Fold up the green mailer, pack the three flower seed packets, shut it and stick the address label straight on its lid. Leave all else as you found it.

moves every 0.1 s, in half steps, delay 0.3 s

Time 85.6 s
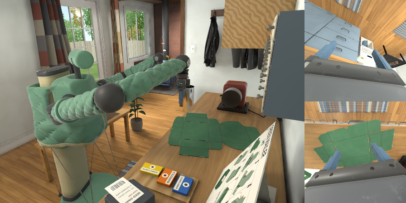C520 R539599523501600502524498597093e460562428 L529613702534593485530505595110e417614765

R483534430e452510455 L560460486497514423500e434546500
R481532428504500498493e450514453 L552454479501514422500e442548498
R481534430e450518455 L543450468506516420500e454546494
R480534432504500500493e450518457 L535448453511516423500e468538495
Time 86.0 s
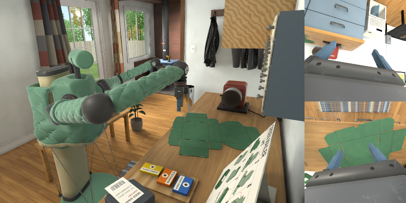C520 R535606509501600504523496597079e451568417 L544608700573563473539494592110e405623766

R482536434e451518461 L524452438513518427500e480530496
R483536430504500500497e449520461 L517456423517518431500
R482538432e449520463 L510464419518518441500
R482542436504500498500e445520463 L504470412517518449500
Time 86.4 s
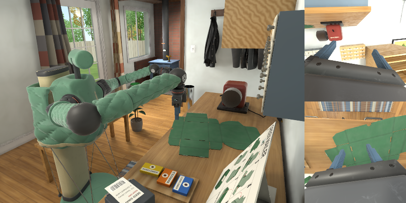C520 R530612495501600507523493597065e441574407 L552598693592519466538467586110e399629766

R486542453 L502478420516514461500
R491542465 L501482426515512467500
R496542474502500500500 L500486432513512471500
R498546482 L501490430515510473500
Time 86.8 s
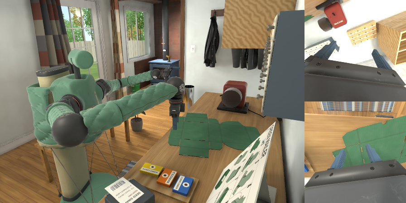C520 R526619482502600509523491597062e431580399 L553590677588487455531443576110e404633765

R499550490 L501490428516510475500
R502552496 L501488426516510475500
R504544496 L499490426516510475500e535514489
R502534496 L497492425519508474500e535512489
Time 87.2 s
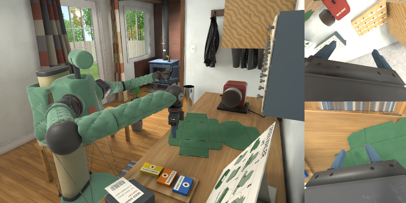C520 R525628477502599510523490597062e426585395 L553587663581476447523430567110e414640762

R502526498 L499492428518506476500
R502520498 L499492428518506476500
R502512498 L499492428520506476500
L499496430522506476500
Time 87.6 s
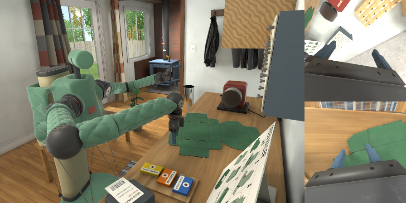C520 R525635477502599510523490597062e426588395 L552584649572469438513418556110e424642760

L498496434522504476500
L500496438522502476500
L502496440524500476500
L503498444524500476500
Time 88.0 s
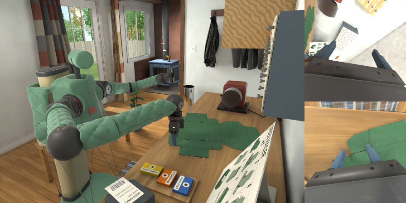C520 R525637477502599510523490597062e427589394 L551582635564467431500410543110e435643757

L503498448524500476500
L504498454522498476500
L506498458522496476500
L506500458524496476500
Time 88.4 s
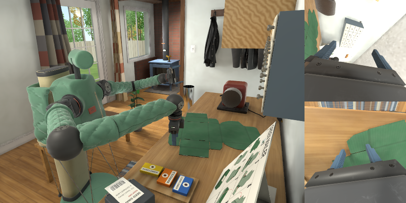C520 R525637477502599510523490597062e426589394 L551581624558468425484405528110e443639755

L508500463524496476500
L509500471522494476500
L510502475522494476500
L512500477524494476500
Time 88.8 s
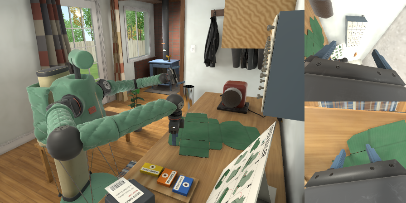C520 R525637477502599510523490597062e426589394 L552580615555471422466407511110e450633753

L512500479524492476500
L514502481525492474500
L513504485525492474500
L515502487525492474500
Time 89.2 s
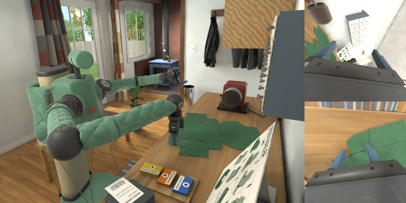C520 R525637477502599510523490597062e426589394 L553580611554475420450414494110e454626752

L515500487525490472500
L519502488527490468500
L519504490527492468500
L519504492527492468500
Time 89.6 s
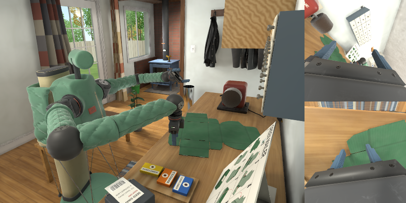C520 R525637477502599510523490597062e426589394 L556580609554478419435428476110e456619752

L519502490529492467500
L519502488531492465500
L521504486534494463500
L521506486536496463500
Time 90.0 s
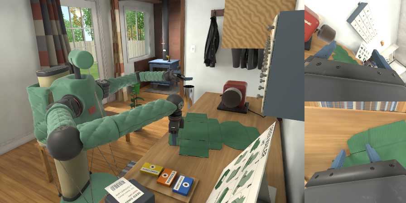C520 R525637477502599510523490597062e426589394 L559581607555481418423451460110e459614751

L522504482540498458500
L520504478545498452500
L519508472549502446500e513462489
L519506470556506441500e517476488
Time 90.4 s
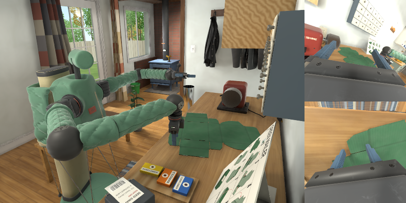C520 R525637477502599510523490597062e426589394 L563581605553487416416485448110e462606749

L519508468564510438500e521484486
L517506473566514436500e522486484
L510504481564518438500
L505502488564522438500
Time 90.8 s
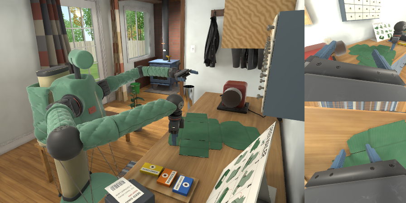C520 R525637477502599510523490597062e426589394 L567581599548499412419539455110e467598746

L502496496566526440500
L497492506566530442500
L491500507565532448493e509472489
L479522492568534462500e516462483
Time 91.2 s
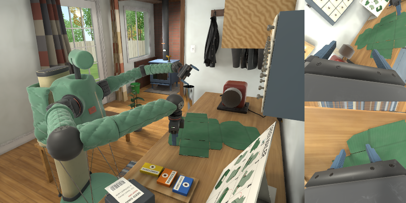C520 R525637477502599510523490597062e426589394 L569582596540521411445583495110e473596742

L465546467571534475481e533454465
L454578437573532489500e553452445
L450596417573532497487e567444424
L450600409572534503500e577438405
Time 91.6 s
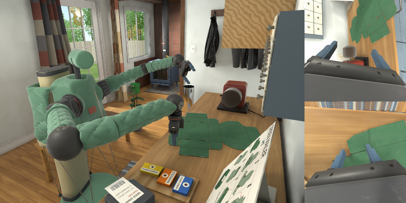C520 R525637477502599510523490597062e426589394 L565583596531550419480586546094e478591737

L451598407572536507488e585438384
L457590407567538510500e585444369
L459590404561538512496e586464357
L465594406549532513500
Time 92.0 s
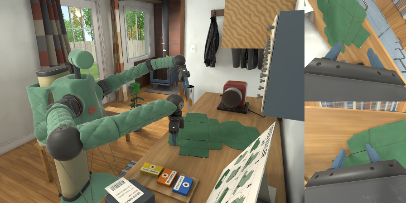C520 R526637477502599510523490597062e426589394 L555602580516585449499552586068e493580721

L470600415537524512500
L481596444520512506500
L494582477
L500564498e504520502
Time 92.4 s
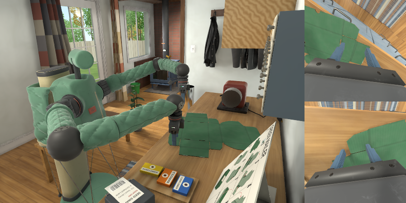C520 R526637477502599510523490597062e427589394 L547621561500599485520515597062e511573692

L502542502e499510506
L502522498e497502506
L502510496
hold
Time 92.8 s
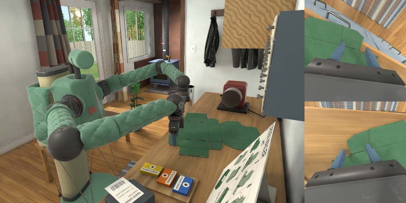C520 R525637477502599510523490597062e427589395 L545636557498599490522510597062e516578682

hold
hold
hold
R502506498 L502504496
R504508498 L504506496
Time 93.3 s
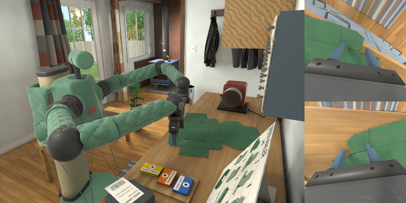C520 R525637477502599510523490597062e426589394 L545637556498599490522511597062e517579682

hold
L502504498
hold
hold
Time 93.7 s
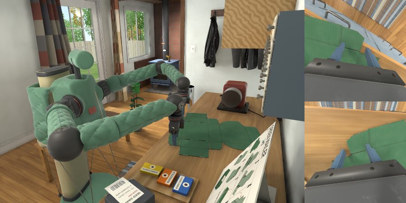C520 R526637477502599510523490597062e427589395 L546638556498599490522511597062e517579682

R500514500e494494497 L500514496
R500526502e496500498 L499526494
R500528502e496502498 L497528494
R500526500 L499522494
L501516494
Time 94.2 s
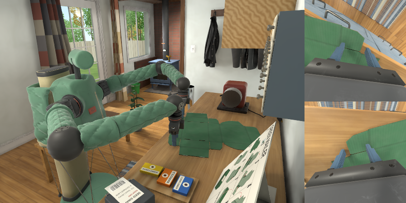C520 R526639478502599510523490597062e427589395 L545639556498599490522511597062e517579682

R502516500
hold
hold
R503512508 L498512484
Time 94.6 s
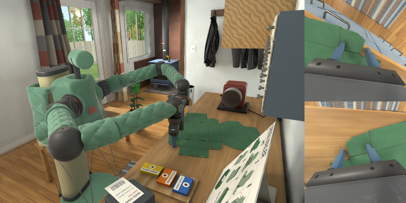C520 R525641478503600509522491597062e427589395 L545641556499600491522510597062e517580681

R506508517 L496508476
R506506517 L496504476
R505500509 L499498486
R504484504 L501482490
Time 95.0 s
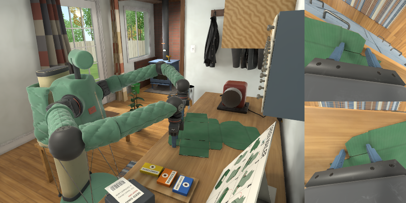C520 R526641479502600508523491597064e428589395 L545641555499600491522509597064e518580680

R503466508 L499466488
R502458516 L496456482
R504458524e507472509 L494456473e497470488
R507462531 L493462465
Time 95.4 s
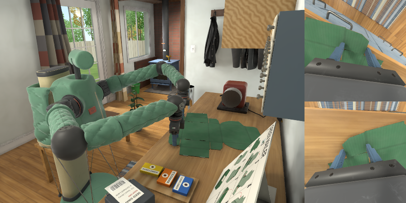C520 R526639480502600509523491597064e429589396 L545639553498600491522509597064e518579679

R509470529 L493470465
R505482507 L499482488
R498496478 L506496517
R492526455 L512524539
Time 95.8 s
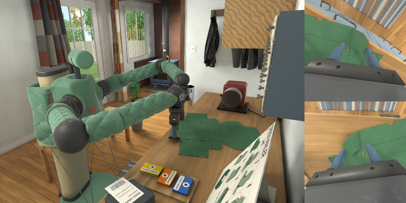C520 R527629485502600509523491597064e431584398 L543629549498600491522509597063e518574676

R489552451 L512552545
R495568469e474522481 L507568529e493524533
R501564490e489514491 L503562506e499516512
R505538513 L498536482e505504490
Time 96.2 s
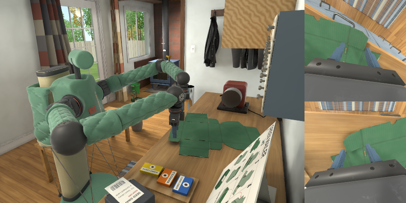C520 R526630480502599510523490597062e429585397 L544630553498599490522510597062e517575678

R507510527 L495510467
R509476531508500499500 L493476465492500501500
R507456529515500495488 L493456467485500505488
R509452535521500494500 L492450461479500506500
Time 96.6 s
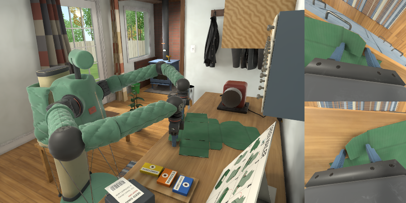C520 R526640480502599510523490597062e427589395 L545640554498599490522511597062e517580681

R512460541525500494482 L492458453477500506482
R517474552525500494500e506500503 L492472441475500506500e503506494
R518488562525498494500e513504507 L487488430475500506500e507510485
R518510568522498496500e519514508 L485512426477500506500e510518483
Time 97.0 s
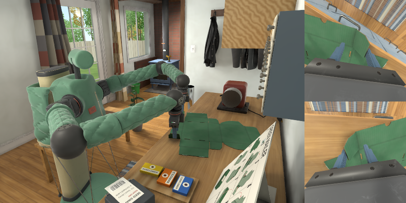C520 R527631487505598520522479595045e429588396 L543631547495598479522521595052e518579679

R516534566520500496500e521526508 L486534432480500504500
R513548549e519522508 L489548447
R509550531506500499500e515516507 L491550463
R505532515 L498530482
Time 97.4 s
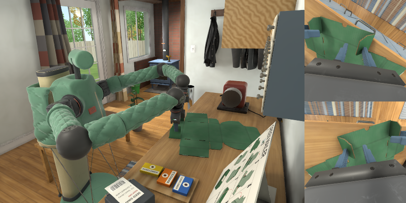C520 R530629500508593536521463591045e433590398 L540630533492593464521537590044e520582675

R502510502 L501508494
R499488490 L501488508
R500468476 L506470521
R504448454 L517448536
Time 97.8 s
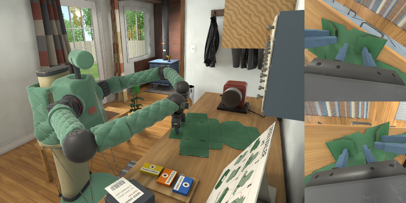C520 R532636506509592539520460589045e436594399 L538636527491592461521540589044e522587671

R514442437 L532440547
R529454422e477480490 L555454553
R546474418498500502509 L575476551502500500509
R564494418490500503500 L595494541510500499500
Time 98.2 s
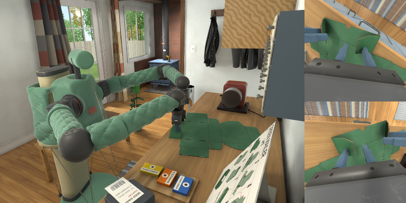C520 R532628500509591539520459589045e434592398 L541628533491591460521540589044e521585675

R575508427482500504516 L598506529518500498512e504480478
R582518436478500504500 L599516515522500496500e510474457
R586522446478502504500 L598522507523500494500e513478447
R589524452478502504500 L598526501523500492500e516484437
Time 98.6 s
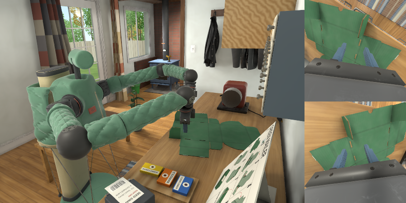C520 R542623484508593535521464591061e433590398 L556623543492593464521537591061e519584680

R589528454478500504500 L599526499523500492500e514484435
R587536454478500504500 L597534499521500494500
R580546459482500504500 L587542498518500496500
R557550473488500503500e539500534 L560550498
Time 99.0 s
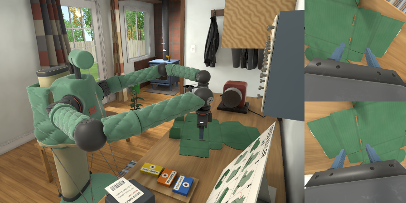C520 R560627473504598521522479595062e445587406 L577627545495598479522521595062e522581668

R529546487 L529546495504498496500
R511528495 L508530497
R502512498
hold
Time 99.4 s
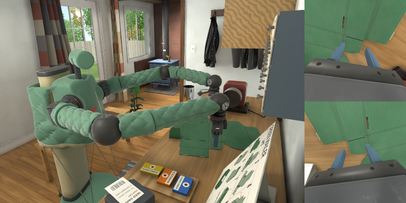C520 R574635466501599511522489597062e456587416 L592635545496599489522511597062e525582655

hold
hold
hold
R502506496 L502504496
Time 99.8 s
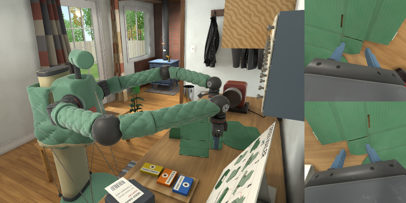C520 R574637466502599510522490597062e457588416 L592637545498599489522511597062e526584655

L502504496
hold
R502506498
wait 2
R500520500 L498522496
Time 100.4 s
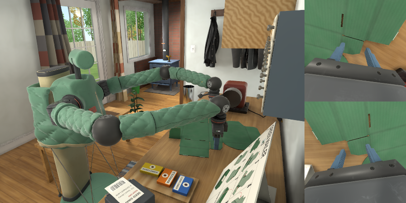C520 R575637466502599510522490597062e457588416 L592637545498599489522511597062e526584655

R499534506 L497536494
R501532512 L495532485
R504514518 L496512478
R505508515 L496508478
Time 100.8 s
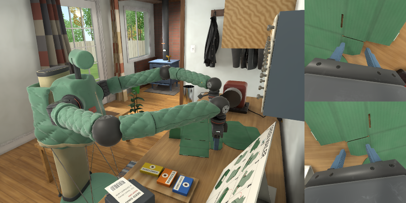C520 R574639466502599510522490597062e457589416 L592639545498599489522511597062e526584655

R505502511 L499502486
R505486507 L501486490
R505468511 L499468488e496474498
R504454518502500498500 L496456482
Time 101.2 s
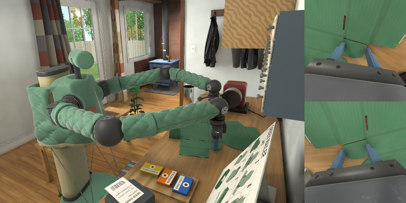C520 R575641469502600509522491597063e458590417 L591641542498600491522510597063e526585653

R506456527 L493454473498502500500
R509462533 L493462465
R509470531 L493470463
R503482508 L499482488
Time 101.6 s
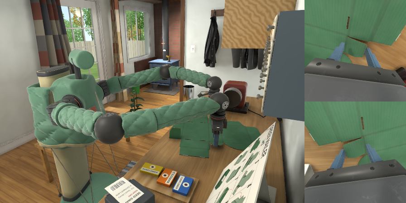C520 R575634470502600509523491597063e459587418 L591634541498600491522510597064e526582652

R498498478 L506496517
R492526455e478504476 L512526539
R491554451e475514471 L512552545
R493568467 L507568529
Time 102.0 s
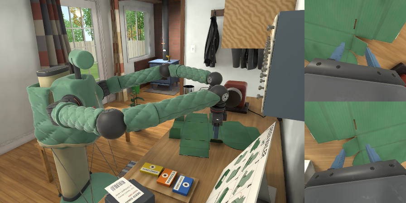C520 R576627474502600509522491597062e461584420 L590628538498600491523510597062e526579647

R499564490 L503562506
R505538513 L498538482
R507510527502500500500 L495508467
R509474533508500499500 L493476463492500501500
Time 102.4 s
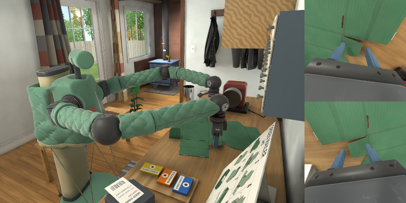C520 R574637466503599510522490597062e457588416 L592637545498599490523511597062e526583655

R509456529514500497489 L495456469485500505488e496486504
R511452537521500494500 L491454463479500506500
R512462543525500494482 L492460453477500506482
R515474552525500494500 L490474441475500506500
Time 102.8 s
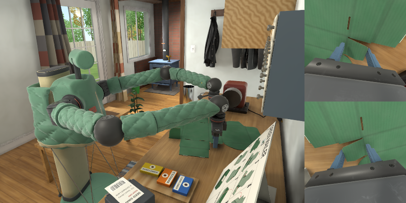C520 R575636471503599513522487597063e458589417 L591636540497599486522514596063e526585652

R518488562525500494500 L489486431475500506500
R518512568522500496500e513520509 L485512428477500506500
R516534564518500496500e515526509 L484534432482500504500
R513548549512500497500e511524507 L489550447
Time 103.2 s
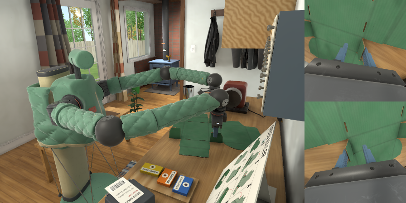C520 R578628481507595529522470593044e459590418 L588628529493595470522530593044e527585651

R509552533 L493550463496500502500
R505534515 L498532480
R502514504 L501512494
R503502492499498508500 L507494513
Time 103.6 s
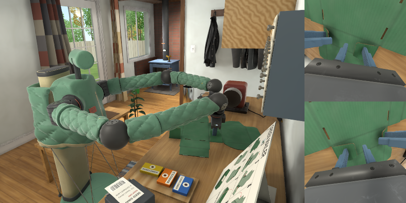C520 R580634494509592539521460589044e462595420 L585634518491592461521540589044e528592647

R502496482496496516500 L511480531498500498497
R501486472492496525500 L507464557498496484500e485462573
R499478464487494531500 L491458573499494466496
R500474460485492535500 L461464575501490450500
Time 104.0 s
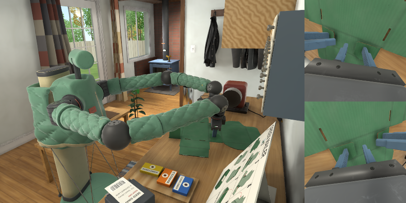C520 R581636494505592539521461590044e464597421 L586635518491591461521541589044e528593646

R500478458484494537500 L430478562502488440500
R498486454484494539500 L409492544502488436500
R501492452484492537500 L403502531502488436496
R502510458485492535500 L403510523504488438500
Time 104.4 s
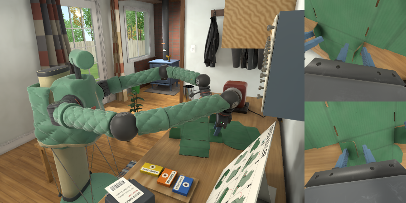C520 R580631487483594530524474594044e471592430 L581627533518590460526535590040e524585665

R503526468485494533500e540482568 L408510521506486440500
R502534480487494529500e532460569 L408510519508484440500
R503526488488494523478e525446571 L402510521510484439500
R503514492e514460542 L416506516509486447500
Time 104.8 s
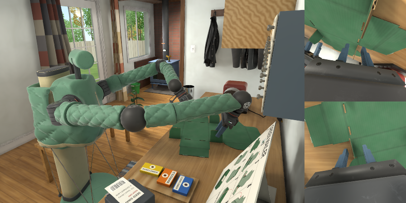C520 R580630479459589519525490596044e479590443 L561627540559573465531520593036e516575681

R503508494e504474516 L437506512506488458497
Re496486498 L467506505504490476500
R502508496498500502500
hold
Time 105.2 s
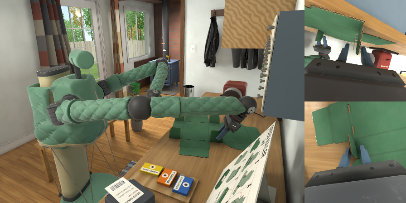C520 R580634477447584512522500597022e486583456 L542628544586545476525503597036e517572676

R502502498500500500500
R502502498
hold
hold
